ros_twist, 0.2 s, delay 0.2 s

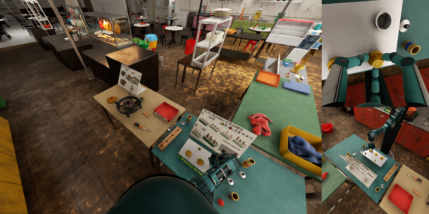R 335 -356 121, -20 -7 -98, -93 -29 21, 38, tips 0 -27 151, 24 14 152, -23 13 152. Base. Camera 110 3 971, 69 4 -72, 6 -100 0

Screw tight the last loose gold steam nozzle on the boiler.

twist: {linear: {x: -0.013, y: 0.009, z: 0.000}, angular: {x: -0.02, y: -0.01, z: 2.05}}
gripper: {position: 0.042}
thumb: {thumb_x: 0.000, thumb_y: -0.002, thumb_z: 0.005}
index: {index_x: 0.000, index_y: 0.000, index_z: 0.000}
middle: {middle_x: 0.000, middle_y: 0.000, middle_z: 0.000}
cmd_vel: {linear: {x: 0.000, y: 0.000}, angular: {z: 0.00}}
